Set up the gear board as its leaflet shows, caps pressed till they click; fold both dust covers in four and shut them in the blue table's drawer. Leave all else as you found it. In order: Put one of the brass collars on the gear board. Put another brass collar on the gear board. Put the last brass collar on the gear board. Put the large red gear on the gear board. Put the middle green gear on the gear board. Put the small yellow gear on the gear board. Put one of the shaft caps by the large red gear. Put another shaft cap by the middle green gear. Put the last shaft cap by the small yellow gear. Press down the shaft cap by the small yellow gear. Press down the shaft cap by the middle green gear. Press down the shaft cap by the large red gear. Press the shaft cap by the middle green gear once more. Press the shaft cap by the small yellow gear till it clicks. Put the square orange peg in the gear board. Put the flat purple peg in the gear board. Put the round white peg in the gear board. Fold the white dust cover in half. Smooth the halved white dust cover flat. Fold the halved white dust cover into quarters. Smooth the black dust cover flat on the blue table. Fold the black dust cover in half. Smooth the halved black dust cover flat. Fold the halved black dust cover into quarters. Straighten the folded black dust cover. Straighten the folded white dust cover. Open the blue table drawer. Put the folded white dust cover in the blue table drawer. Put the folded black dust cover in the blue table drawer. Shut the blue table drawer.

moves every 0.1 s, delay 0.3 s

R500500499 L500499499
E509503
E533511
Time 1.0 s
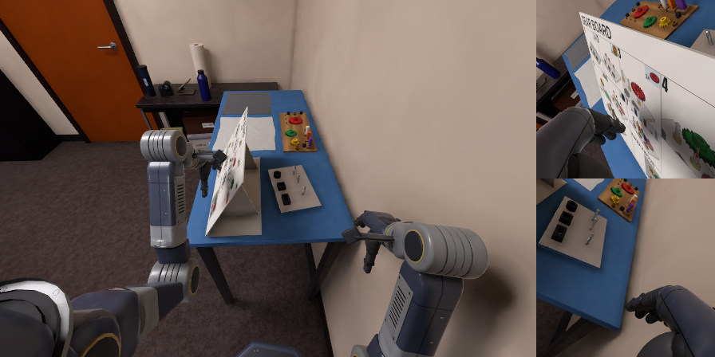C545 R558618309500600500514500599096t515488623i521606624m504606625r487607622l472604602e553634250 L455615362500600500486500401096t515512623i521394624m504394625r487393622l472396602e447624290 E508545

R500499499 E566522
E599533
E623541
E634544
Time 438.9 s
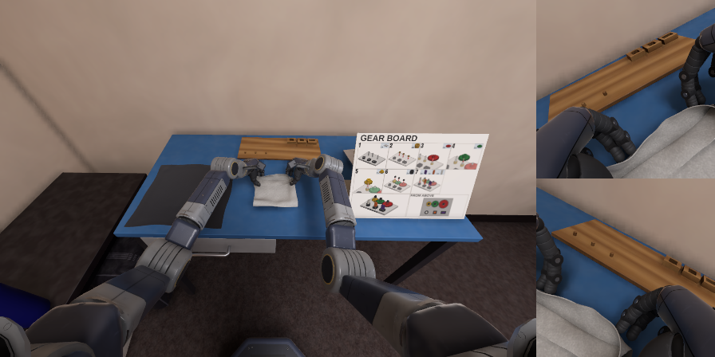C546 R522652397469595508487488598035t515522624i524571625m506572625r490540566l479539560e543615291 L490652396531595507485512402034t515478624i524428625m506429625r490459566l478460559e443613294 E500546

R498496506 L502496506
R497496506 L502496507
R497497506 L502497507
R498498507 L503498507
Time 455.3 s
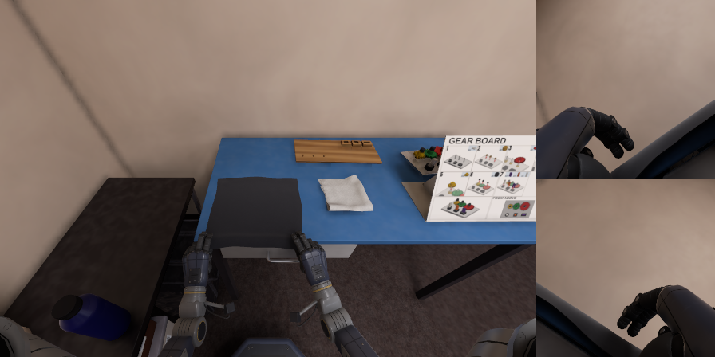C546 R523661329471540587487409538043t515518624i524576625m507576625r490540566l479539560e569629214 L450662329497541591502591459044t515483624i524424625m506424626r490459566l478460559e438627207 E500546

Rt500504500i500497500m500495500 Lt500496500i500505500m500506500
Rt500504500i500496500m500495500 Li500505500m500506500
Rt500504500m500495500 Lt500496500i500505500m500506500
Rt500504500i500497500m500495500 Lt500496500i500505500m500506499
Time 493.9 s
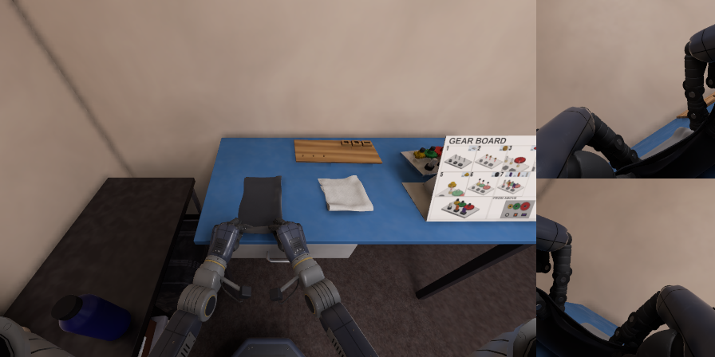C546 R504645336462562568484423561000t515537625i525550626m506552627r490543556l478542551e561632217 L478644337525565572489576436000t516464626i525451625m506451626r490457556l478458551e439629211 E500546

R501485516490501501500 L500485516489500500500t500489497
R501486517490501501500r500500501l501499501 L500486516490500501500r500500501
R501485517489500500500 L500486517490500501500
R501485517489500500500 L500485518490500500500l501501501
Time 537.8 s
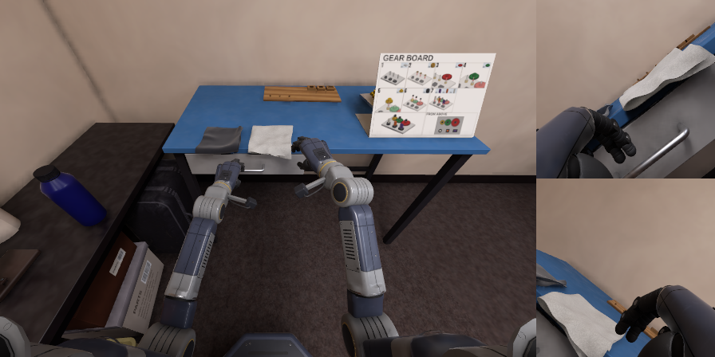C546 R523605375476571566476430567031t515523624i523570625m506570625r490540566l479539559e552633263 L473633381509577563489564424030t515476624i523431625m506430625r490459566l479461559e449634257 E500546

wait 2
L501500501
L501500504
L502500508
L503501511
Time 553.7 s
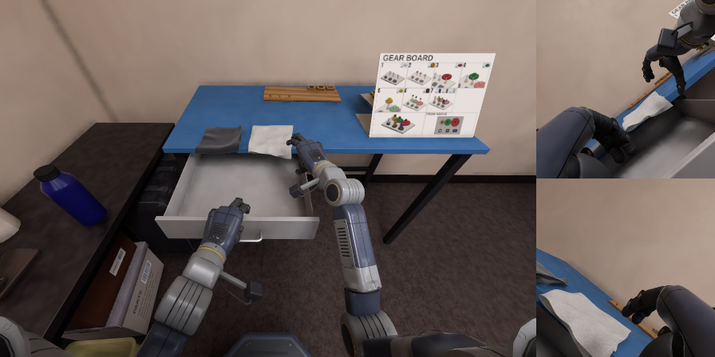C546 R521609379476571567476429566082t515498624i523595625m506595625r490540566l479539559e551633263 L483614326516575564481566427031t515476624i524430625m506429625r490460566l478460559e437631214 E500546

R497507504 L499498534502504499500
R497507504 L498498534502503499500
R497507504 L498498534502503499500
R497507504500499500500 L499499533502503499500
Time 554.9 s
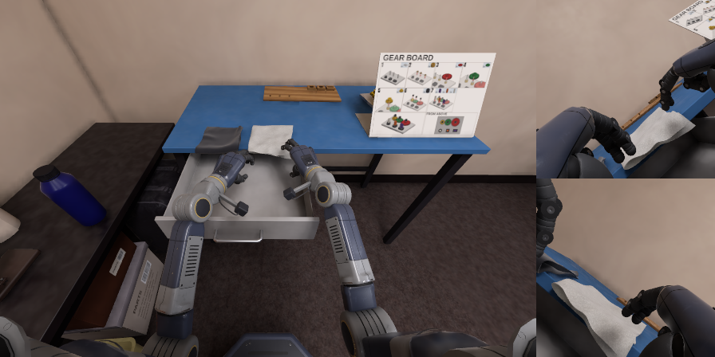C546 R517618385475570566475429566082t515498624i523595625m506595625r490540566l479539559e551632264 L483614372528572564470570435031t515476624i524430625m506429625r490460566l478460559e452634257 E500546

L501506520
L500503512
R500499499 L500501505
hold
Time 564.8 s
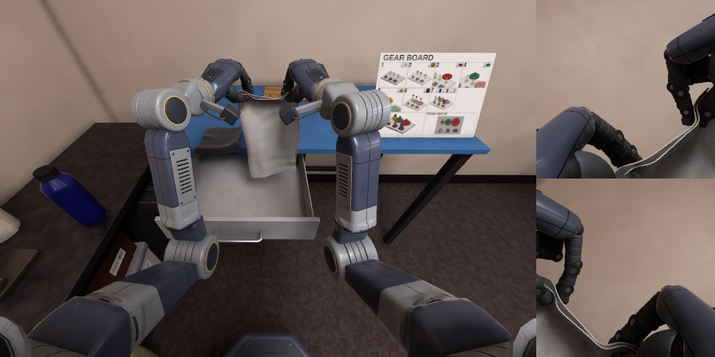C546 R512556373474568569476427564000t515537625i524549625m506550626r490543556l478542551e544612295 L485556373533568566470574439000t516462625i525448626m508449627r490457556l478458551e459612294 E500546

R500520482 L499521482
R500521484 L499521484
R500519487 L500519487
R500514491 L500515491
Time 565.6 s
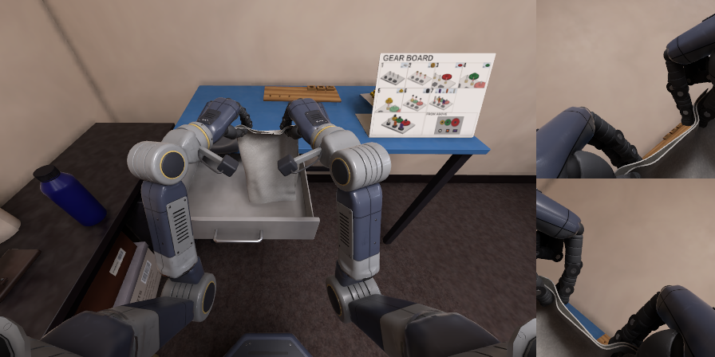C546 R511570360474568568476427564000t515537625i524549625m506550626r490543556l478542551e546625280 L485570360533568566470573439000t516462625i525448626m509449627r490457556l478458551e457625279 E500546

L500499498
hold
hold
L500500499
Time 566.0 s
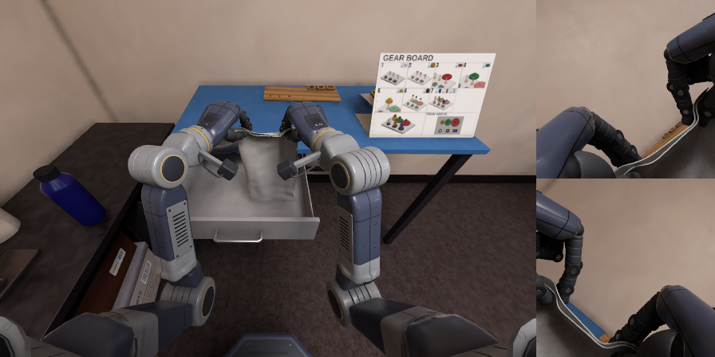C546 R511571359474568568476427564000t515537625i524549625m506550626r490543556l478542551e546625279 L484571359533568566470573439000t516462625i525448626m509449627r490457556l478458551e457625279 E500546

hold
hold
hold
hold
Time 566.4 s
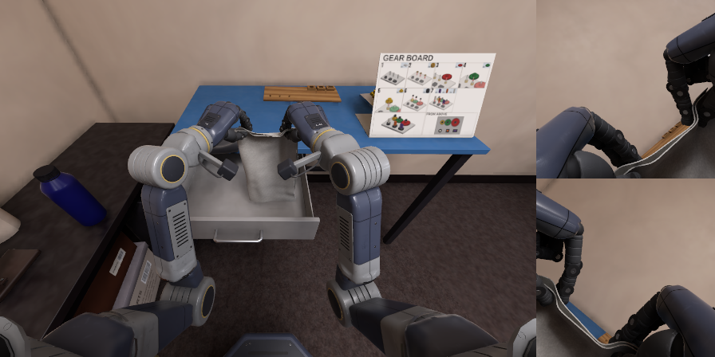C546 R511571359474568568476427564000t515537625i524549625m506550626r490543556l478542551e546625279 L485571359533568566470573439000t516462625i525448626m509449627r490457556l478458551e457625279 E500546

hold
hold
hold
R500502498 L499502498
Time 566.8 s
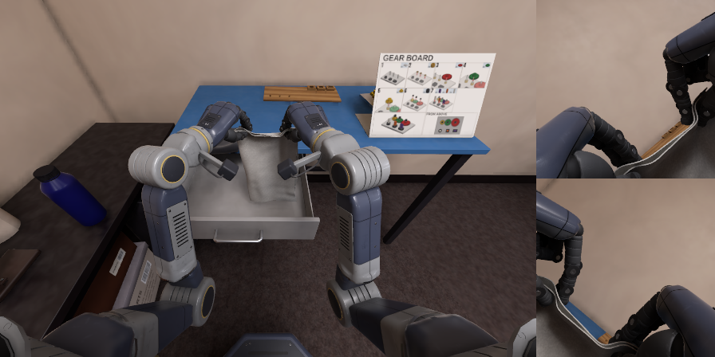C546 R511571359474568568476427564000t515537625i524549625m506550626r490543556l478542551e546625279 L485571359533568566470573439000t516462625i525448626m509449627r490457556l478458551e457625279 E500546

R500506498 L499506498
R500511499 L500511498
R501515502 L500516500
R501515508 L500517506
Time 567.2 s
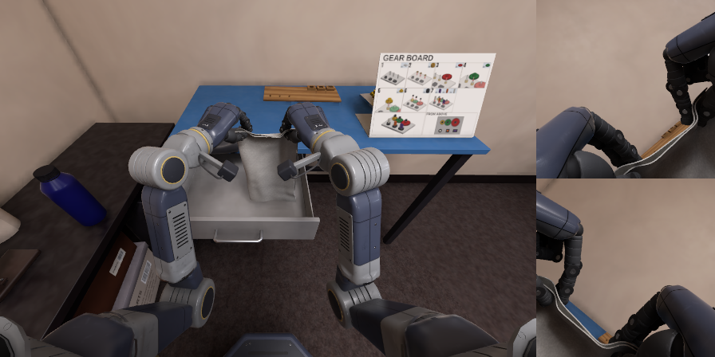C546 R511572359474568568476427564000t515537625i524549625m506550626r490543556l478542551e546626278 L484572359533568565470573439000t516462625i525448626m509449627r490457556l478458551e457626277 E500546

R500514513 L500515512
R500513515 L500515515
R501514515 L500514515
R501513515 L500514515
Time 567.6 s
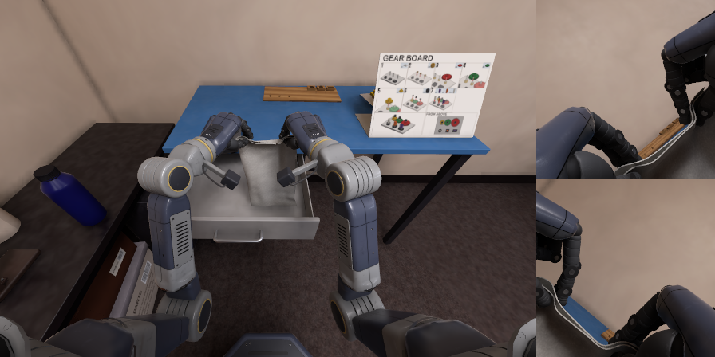C546 R511579363474568568475427564000t515537625i524549625m506550626r490543556l478542551e547628274 L485579362533568566470573439000t516462625i525448626m508449627r490457556l478458551e456629272 E500546

R501513514 L499514515
R500513514 L500514514
R500513515 L500513515
R501513515 L500513515
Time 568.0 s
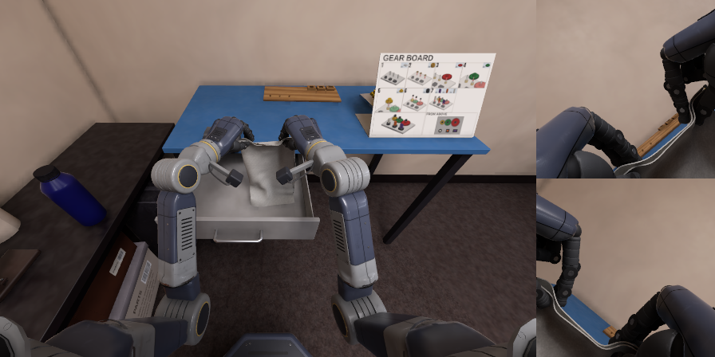C546 R511585370474568568475427564000t515537625i524549625m506550626r490543556l478542551e548629273 L485586369533568565470573439000t516462625i525448626m509449627r490457556l478458551e455629271 E500546

R501513514 L500513515
R501514514 L500514515
R500514514 L500514514
R500513514 L499514514
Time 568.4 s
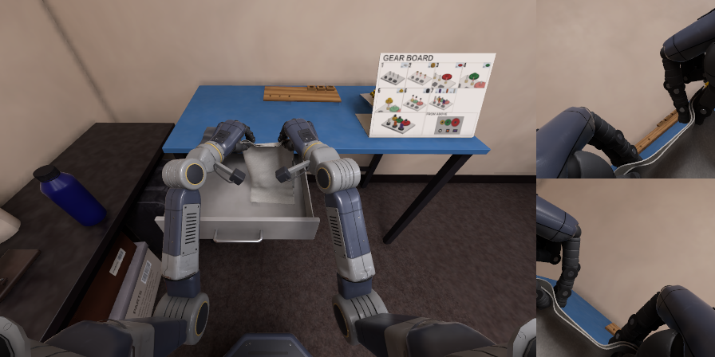C546 R511591377474568568476427564000t515537625i524549625m506550626r490543556l478542551e549629272 L485592376533568565470573439000t516462625i525448626m508449627r490457556l478458551e454629271 E500546

R500513514 L499514514
R500514514 L500514514
R501514514 L500514514
R501514513 L500514514
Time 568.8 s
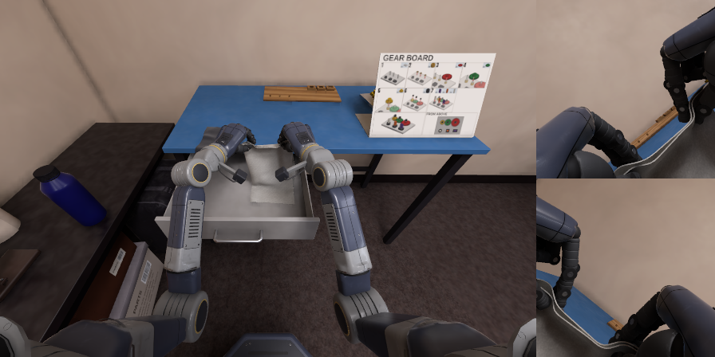C546 R511597383474568568475427564000t515537625i524549625m506550626r490543556l478542551e549629273 L485599383533568565470573439000t516462625i525448626m509449627r490457556l478458551e454629272 E500546

R500514513 L500514514
R500514513 L500514514
R501514513 L500514514
R501514513 L500514513
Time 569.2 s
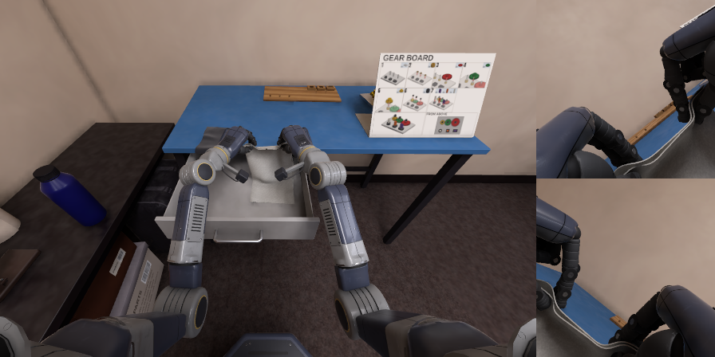C546 R511605391474568568475427564000t515537625i524549625m506550626r490543556l478542551e550628275 L485606391533568565470573439000t516462625i525448626m508449627r490457556l478458551e453628274 E500546

R500512512 L500513511
R500509508 L499510508
R500505504 L499505505
R501501501 L500502502
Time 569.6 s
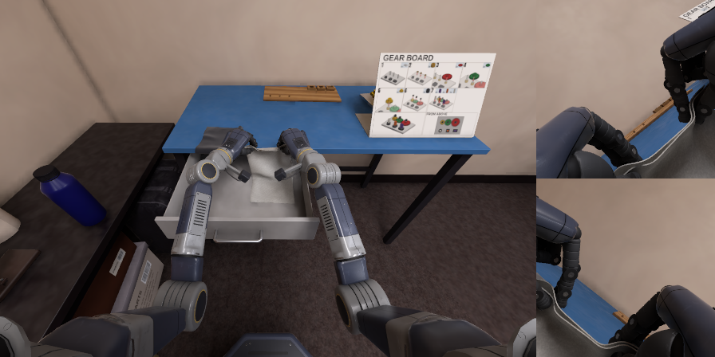C546 R511611397474568568475427564000t515537625i524549625m506550626r490543556l478542551e550627277 L485613396533568565470573439000t516462625i525448626m508449627r490457556l478458551e453626277 E500546

hold
hold
hold
hold
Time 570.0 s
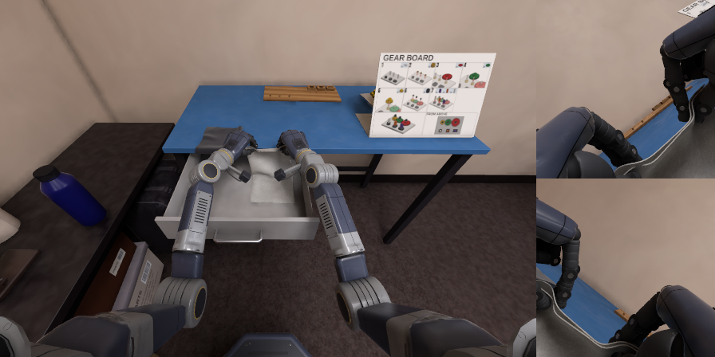C546 R511612398474568568476427564000t515537625i524549625m506550626r490543556l478542551e551626277 L485614398533568566470573439000t516462625i525448626m508449627r490457556l478458551e453626277 E500546

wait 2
R500502499500501500500 L500501500
R501505500499501500500 L500504500499500500500
R501509500496502500500 L501508500496501500500
R502512498495503500500 L502512499495502500500
R502513494494503500500 L502512495494502500500
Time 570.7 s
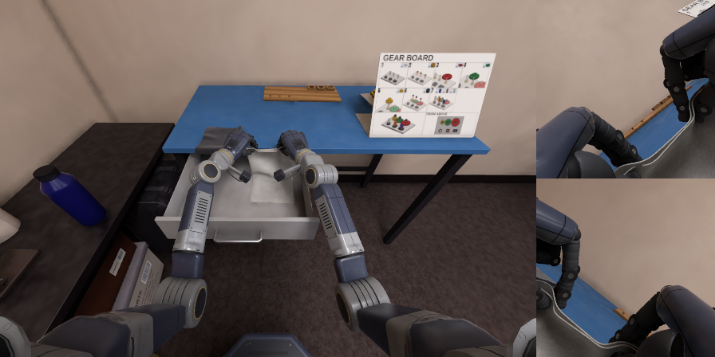C546 R511613398474569568476427565000t515537625i524549625m506550626r490543556l478542551e550627277 L485615398533568565470573438000t516462625i525448626m508449627r490457556l478458551e453626277 E500546

R503513490493503500500 L502512490493502500500
R502511487493502499500 L502511487493502500500
R502511486493502499500 L502511487493502500500
R502511487493503499500 L501510488494502500500
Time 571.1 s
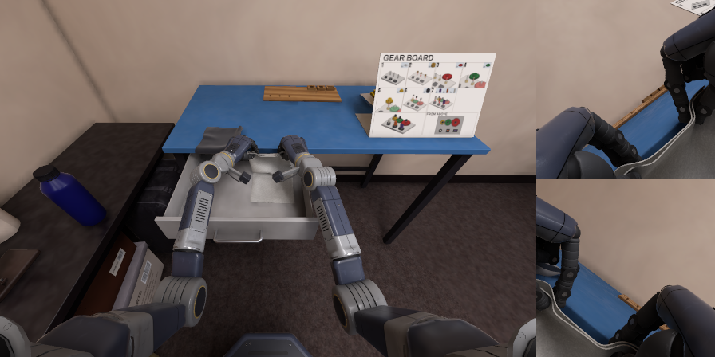C546 R512619395477575562480434572000t515537625i524549625m506550626r490543556l478542551e548627275 L486621396535574558468567433000t516462625i525448626m508449627r490457556l478458551e452626277 E500546

R501512488494503499500 L501511488494502500500
R501512488494502500500 L501512488493501500500
R501512488494502500500 L501511488494501500500
R502512488494503499500 L501511487494502500500
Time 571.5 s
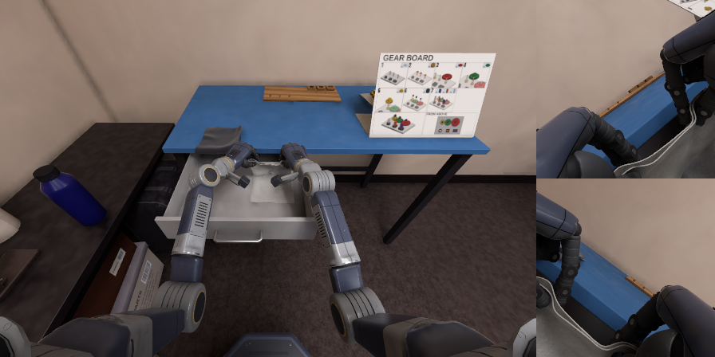C546 R513625390481581555482441579000t515537625i524549625m506550626r490543556l478542551e547629272 L487626390537579549467560427000t516462625i525448626m508449627r490457556l478458551e452627275 E500546

R501512488494503499500 L501512487494502500500
R501512487494502499500 L501511488495502499500
R501511487495502499500 L501511488495502499500
R501511487495502499500 L501511487494501500500
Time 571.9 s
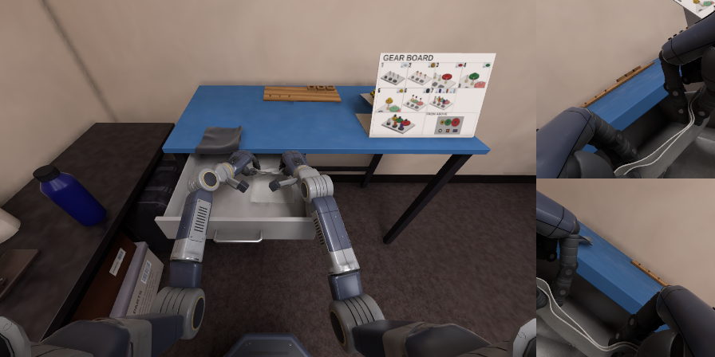C546 R514631385483586548485449585000t515537625i524549625m506550626r490543556l478542551e546630268 L487632385538583540465553423000t516462625i525448626m508449627r490457556l478458551e452629273 E500546

R501512487494502499500 L501510487494501500500
R501510487494502499500 L501509487495502500500
R500509488495502499500 L501509488495502499500
R501507490497501499500 L501506491
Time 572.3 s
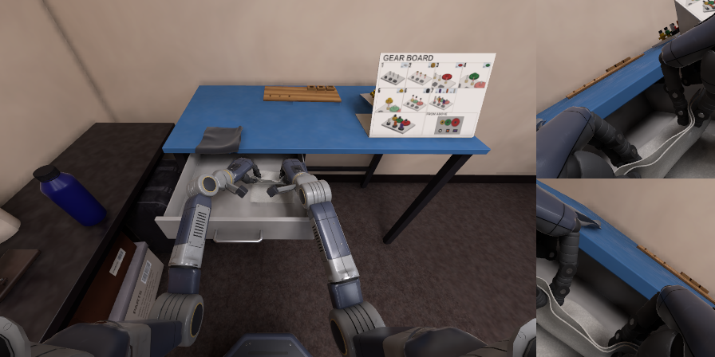C546 R514636379486590542487457589000t514537625i524549625m506550626r490543556l478542551e546632265 L488637380539586533464547419000t516462625i525448626m508449627r490457556l478458551e452630270 E500546

R501504493498501500500 L500503494498500500500
L500501496
R500500499
hold
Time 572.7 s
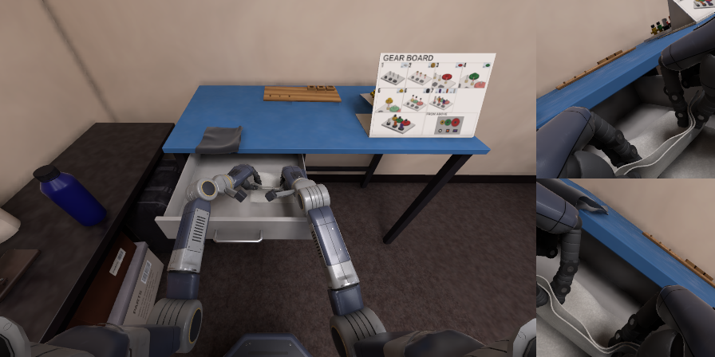C546 R514640375487592537488462592000t514537625i524549625m506550626r490543556l478542551e546632263 L488640376540587528463543418000t516462625i525448626m508449627r490457556l478458551e451631268 E500546

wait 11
R500500498 L500501498
R500502497 L500502497
R501504494 L500503495
R501505492499500500500 L501505493499501500500
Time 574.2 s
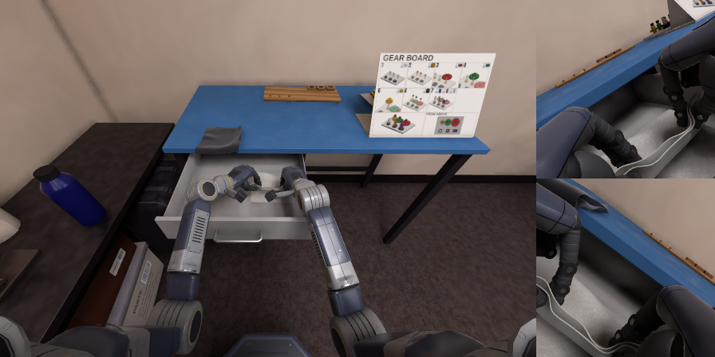C546 R514640375487592537489462592000t514537625i524549625m506550626r490543556l478542551e546632263 L488640375540587527463543417000t516462625i525448626m508449627r490457556l478458551e451631267 E500546

R501506491 L501506491
R500506491498500500500 L500506490498500500500
R500506491497500500500 L500506490
R500505492 L500505492498500500500
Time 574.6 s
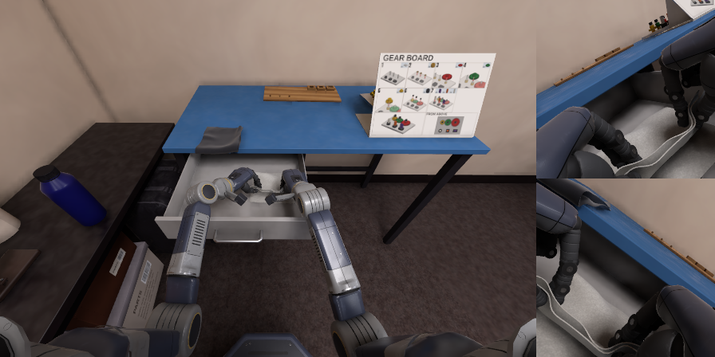C546 R515642372487592536489463592000t514537625i524549625m506550626r490543556l478542551e547633260 L489642373541588526463542417000t516462625i525448626m508449627r490457556l478458551e451632265 E500546

R500504493498500500500 L500503494497500500500
R500502495 L500501496
L500500497
hold
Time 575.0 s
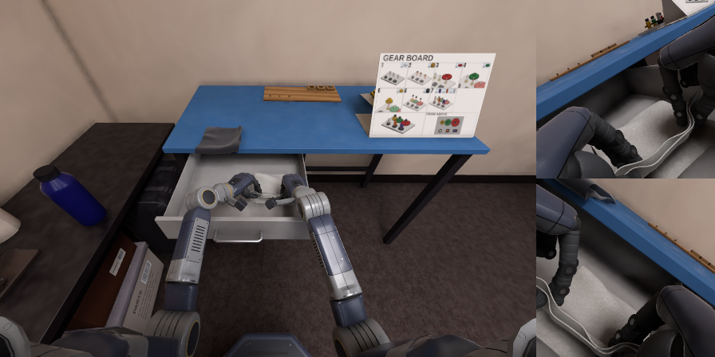C546 R515645369487593533489465593000t514537625i524549625m506550626r490543556l478542551e547634258 L489645369540588523463539416000t516462625i525448626m508449627r490457556l478458551e451633263 E500546

hold
hold
R501499499499500500500t502516494i498494497m500494496r500500501l500500501 Lt500486495i497507497m497508495r500500501l500500501
Rt501505497i500504500m500504498r500500503 L500499499499500500500t500497498i498498500m499497498r500502503l500500503
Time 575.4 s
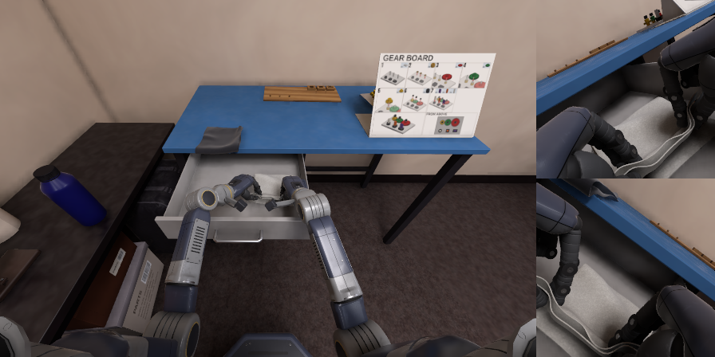C546 R515645368487594532489466594000t514537625i524549625m506550626r490543556l478542551e547634258 L489646369540589522463538415000t516462625i525448626m508449627r490457556l478458551e451633262 E500546

R500499498499500500500t501493499i500515501m500515500r500498508l501498505 L500499498t500509500i500488500m499486499r500503506l501502506
R500499497498500500500t501488499i501520501m500518500r500499506l501497507 L499499498498500500500t500513500i500484500m499483499r500501505l501502506
R500498497498500500500i500517499m500514501r500499503 L499499497497500500500t499513501i500487500r500500503
R500498496497500500500t500493500r500500502l500500504 L500499496497500500500r500500502l500501503
R500498495496500500500i499503500m500502500r500500502l500500502 L500498494497500500500t500502500r500500502l500500502
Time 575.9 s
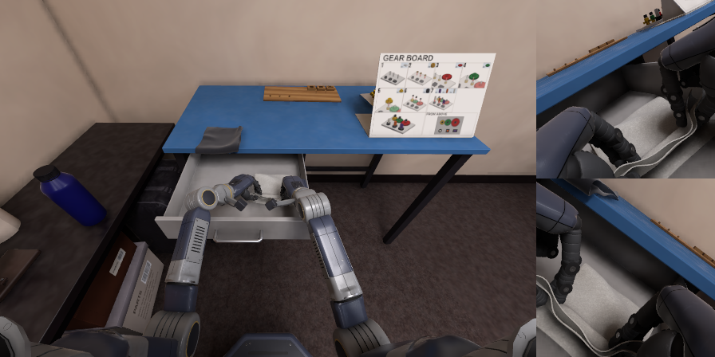C546 R515645368487594530489468594008t515534624i524556626m506559625r490541561l479540554e547634258 L489645368541589521463537415011t516466624i524441626m507440625r490460561l479460555e451633263 E500546

R499497494496500500500r500500502 L500497493496500501500r500500502l500500501
R499495492495500500500 L500496492495500501500r500500502
R499494491495500500500r500499501 L500494491495500500500
R499491492 L499491492
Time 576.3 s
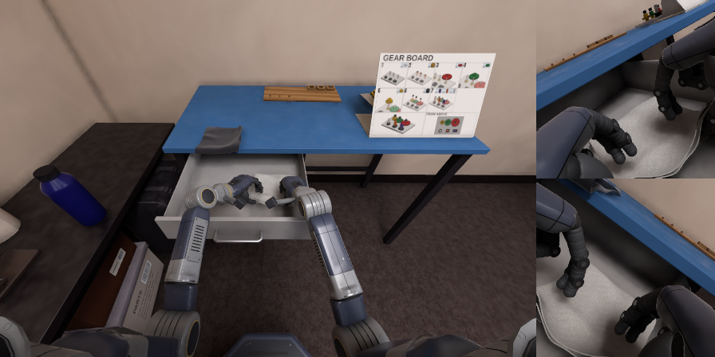C546 R515645366487596526489473596030t515524624i524569626m506569625r490541565l478539559e547634260 L488645366540590517463533413029t515475625i524431626m506431625r490459564l479461559e451633263 E500546

R499488493 L499488493499500500500
R499488495 L499488495
R499490497 L499489497
R500492499 L499491499
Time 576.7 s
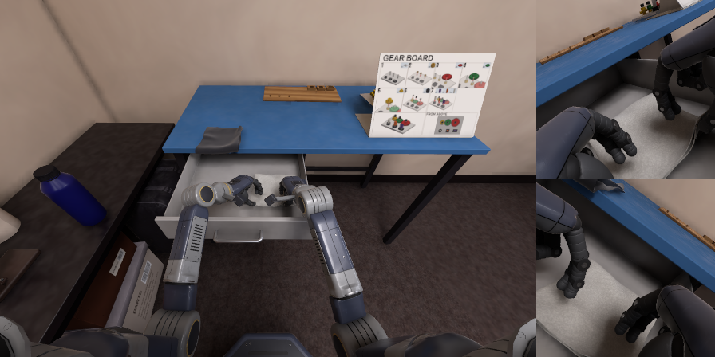C546 R514642362487597521489478597030t515524624i523569626m506569625r490540566l478539559e546633261 L488642363540591512463528411029t515475624i524431626m506431625r490459565l478461559e451632263 E500546

R500493499 L500493499
R500495499 L500495499
R500497499 L500497499
R500498499 L500498499
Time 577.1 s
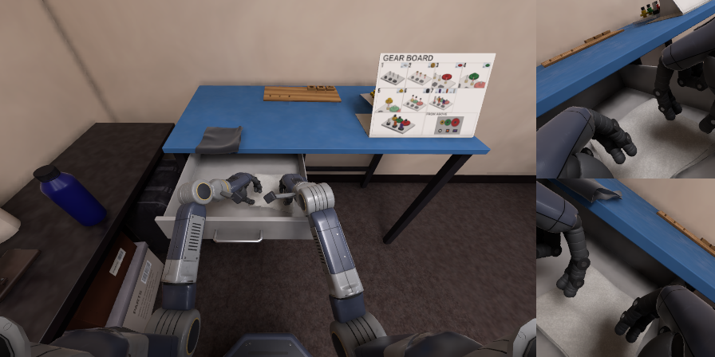C546 R514638362487597521489478597030t515524624i523569626m506569625r490540566l478539559e546633262 L488638362540591512463528411029t515475624i524431626m506431625r490459565l478461559e451632264 E500546

hold
hold
hold
Rt500492501i500508500m500509500 L499496499501500500500
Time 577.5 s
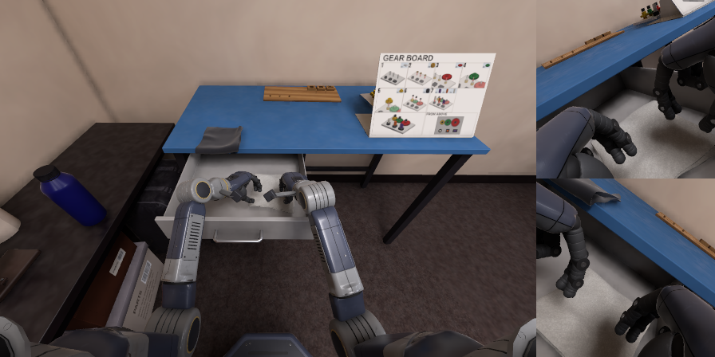C546 R514637362487597521489478597030t515524624i523569626m506569625r490540566l478539559e546633262 L488637362540591512463528411029t515475624i524431626m506431625r490459565l478461559e451632265 E500546

R500499500500501499500t500490501i500510500m500510500 L498492500502499500500
R499499500500502498500t500492500 L494485500504497501500
R498499501500502498500 L491480501506495502500
R499499501500503498500 L488478502508495502500
R499499502501505497500 L485478503508495502500
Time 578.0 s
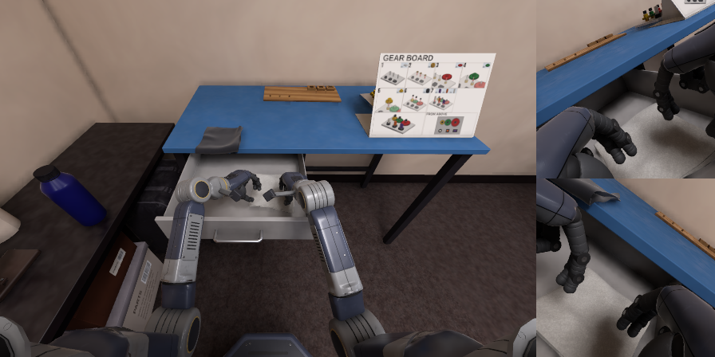C546 R514637362489597521490478597048t515516625i523578626m506578625r490540566l478539559e545632263 L486633362539591515465530412029t515475624i524431626m506431625r490459565l478461559e451632264 E500546

R499499502501506496500 L483480503507494502500
R499499502501506496500 L481481503507495501500
R499500502501505496500 L480483504507495501500
R500500501501505496500 L480484504507495502500
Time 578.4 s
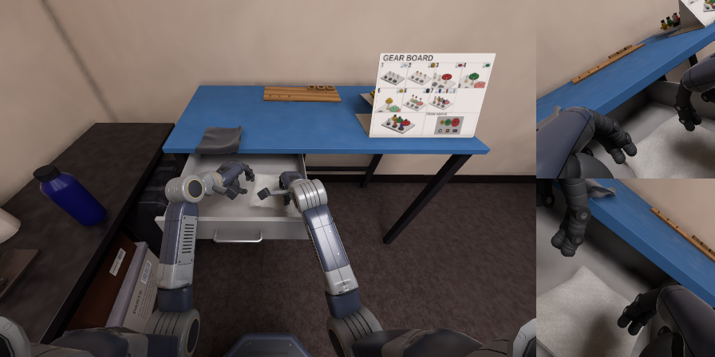C546 R514636363496597522496478597049t515515624i523579626m506579625r490540566l478539559e544632264 L479623365534589530472540413029t515475624i524431626m506431625r490459565l478461559e450632264 E500546

R501500501500506496500 L479485504507496502500
R500500501500506495500 L477487505507496502500
R500500500501506495500 L476490506507495501500
R501501500501506496500 L476492506507495501500
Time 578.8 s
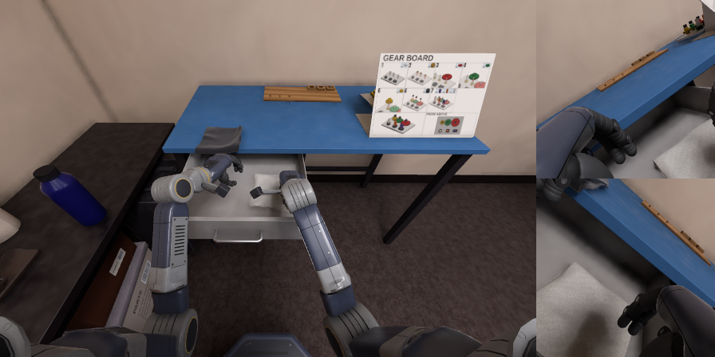C546 R514637364503597523502477597049t515515624i523579626m506579625r490540566l478539559e543631265 L470617367530586540476548416029t515475624i524431626m506431625r490459565l478461559e449632264 E500546

R502502501501505496500 L476495506507495502500
R502501501501505496500 L475498506507494502500
R502502501501506496500 L475499507507494502500
R502504501501505496500 L475498508508495502500
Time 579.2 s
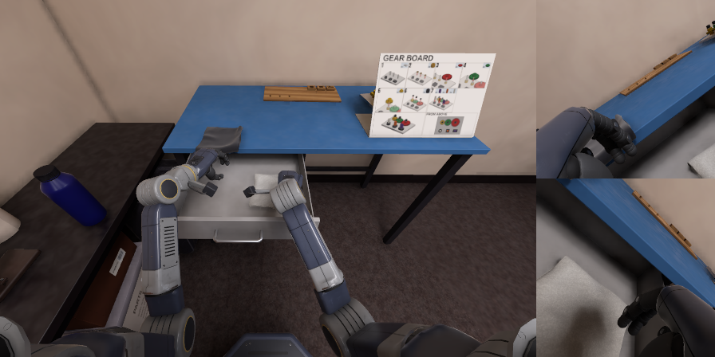C546 R515637365511597523509476597049t515515624i523579626m506579625r490540566l478539559e541631267 L460614370525582551481556419029t515475624i524431626m506431625r490459565l478461559e448633263 E500546

R503508501500503498500 L475499508508495502500
R503512501 L476500507507495502500
R503511501 L477500507506495501500
R501509501 L479499507506496501500
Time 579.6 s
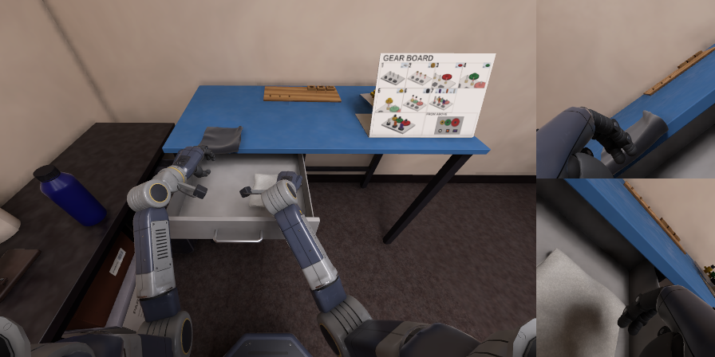C546 R516640365518596523515474596049t515515624i523579626m506579625r490540566l478539559e540630267 L448613374518576562485564425029t515475624i524431626m506431625r490459565l478461559e447633261 E500546

R501505500 L485499505505497501500
R501503499 L491499503503498501500
L496499501
L499499500
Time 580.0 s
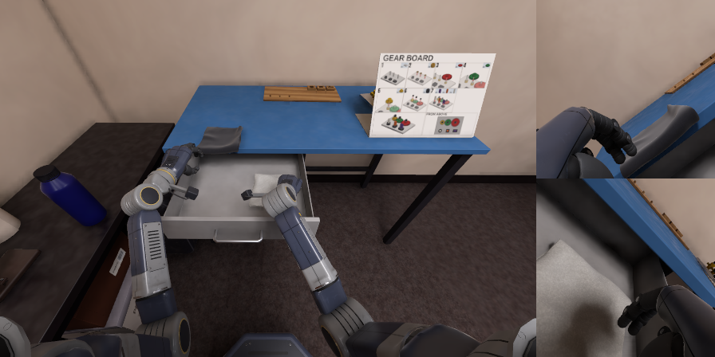C546 R516644366518596523515475596049t515515624i523579626m506579625r490540566l478539559e541631266 L439613378513571569489570430029t515475624i524431626m506431625r490459565l478461559e446633261 E500546

R500499499500500499500
hold
hold
hold
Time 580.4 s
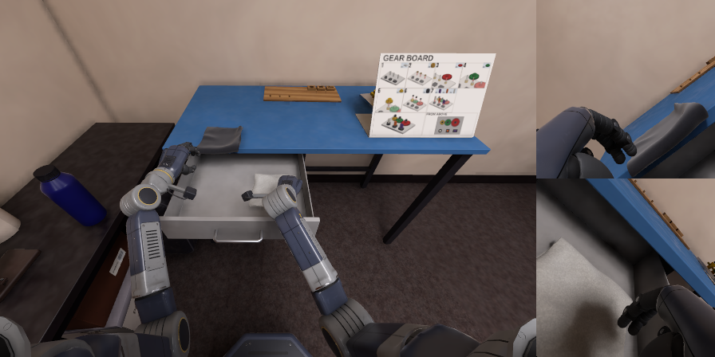C546 R516644366518596523515474596049t515515624i523579626m506579625r490540566l478539559e541631266 L438613378512571570489571430029t515475624i524431626m506431625r490459565l478461559e446633261 E500546

hold
L501499499
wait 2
R500503499 L501499499
R500506499
R501507499
R501506499
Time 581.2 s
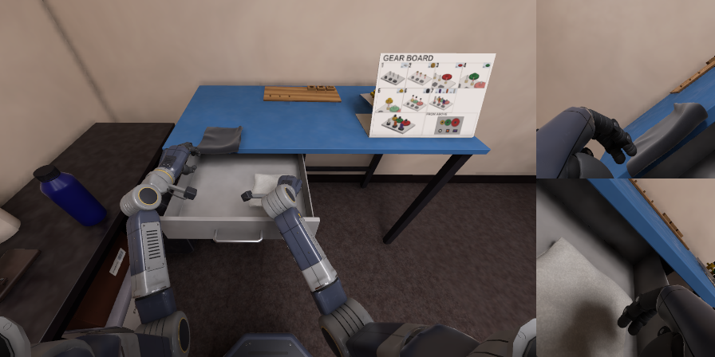C546 R516645366518596523515474596049t515515624i523579626m506579625r490540566l478539559e541631266 L438613378512571570489571430029t515475624i524431626m506431625r490459565l478461559e446633261 E500546

R501504499
R500503499
R500503499
hold
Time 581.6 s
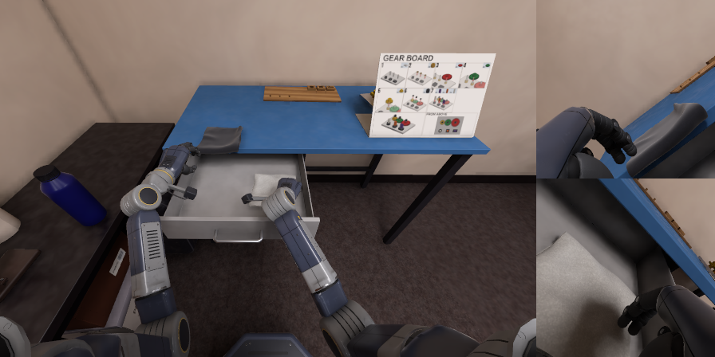C546 R516647366518596523515474596049t515515624i523579626m506579625r490540566l478539559e542631265 L438613378512571570489571430029t515475624i524431626m506431625r490459565l478461559e446633261 E500546

hold
R501502500t501498501
hold
R501502502
R502502503
